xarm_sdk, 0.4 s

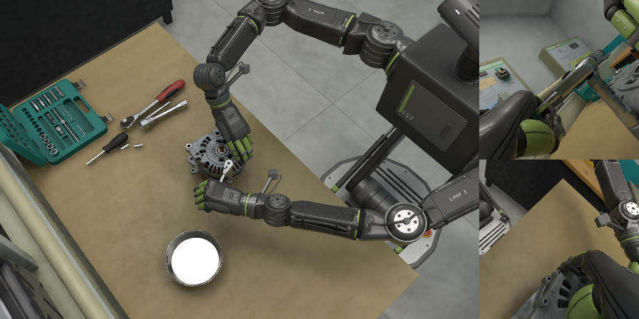R 439 -340 851, 2 -7 -100, 3 100 -7, 96, tips 3 -22 117, 21 95 127, 7 108 124, -11 118 114, -26 108 100. L 632 -267 858, 45 -55 -70, -35 61 -71, 0, tips 23 -67 106, 21 -45 62, 5 -40 64, -9 -37 59, -22 -35 55. Camera 855 181 1968, -30 -37 -88, -76 65 -1
right.set_servo_cartesian([438.9, -340.0, 850.8, -175.9, 1.3, 178.4])
right.set_gripper_position(850)
right.move_thumb(3.0, -21.9, 117.3)
right.move_index(21.1, 94.6, 126.8)
right.move_middle(6.8, 108.4, 124.3)
right.move_ring(-11.1, 118.2, 113.5)
right.move_little(-26.3, 107.6, 99.9)
left.set_servo_cartesian([632.3, -266.9, 858.3, -134.8, 4.8, -145.2])
left.set_gripper_position(0)
left.move_thumb(22.7, -66.7, 105.6)
left.move_index(21.4, -45.4, 62.4)
left.move_middle(5.4, -40.2, 64.1)
left.move_ring(-9.4, -36.8, 59.1)
left.move_little(-21.8, -35.1, 55.1)

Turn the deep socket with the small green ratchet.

right.set_servo_cartesian([439.0, -339.0, 845.6, -174.4, 0.9, 175.1])
right.set_gripper_position(824)
right.move_thumb(9.0, 12.8, 126.5)
right.move_index(21.6, 83.8, 127.8)
right.move_middle(3.9, 95.7, 125.6)
right.move_ring(-14.1, 107.6, 117.6)
right.move_little(-28.0, 102.5, 103.3)
left.set_servo_cartesian([637.6, -264.4, 855.3, -134.2, 5.7, -140.9])
left.move_thumb(25.8, -84.0, 90.5)
left.move_index(21.0, -42.2, 63.5)
left.move_middle(5.4, -40.1, 64.1)
left.move_ring(-10.0, -39.1, 57.6)
left.move_little(-21.4, -39.1, 54.7)
